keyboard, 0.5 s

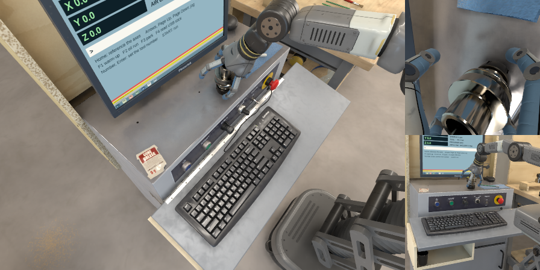R 49 480 468, -41 89 21, 17 30 -94, 104, tips 0 -58 123, 59 0 123, 0 59 123, -59 0 123. Camera 1498, -1 86 50, 100 1 0

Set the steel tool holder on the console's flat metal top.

> d13 r21 s6 z11 thumb 0 -5 0 index 4 0 0 middle 0 5 0 ring -5 0 0
